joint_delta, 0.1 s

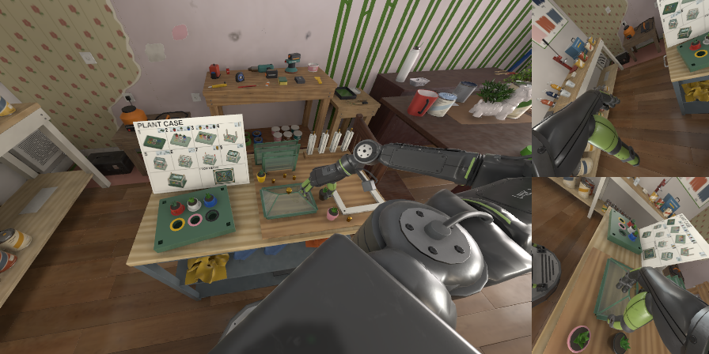R joints 89 114 -112 117 114 -46 -60, 262 -427 112, 0 0 -100, 69 72 0, 52, tips 15 13 125, 24 80 125, 7 80 125, -10 41 66, -22 39 60. L joints 69 124 -49 132 105 -63 15, 277 425 345, 0 0 -100, -100 0 0, 96, tips 15 12 123, 21 -106 124, 4 -106 125, -13 -107 122, -28 -104 102. Torso joints 457. Base. Head -39 48. Camera 81 -50 625, 53 -42 -74, -63 -78 0

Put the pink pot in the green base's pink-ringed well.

R516555477474534443381501t500500500i500500500m500500500r500500500l500500500 B500500500
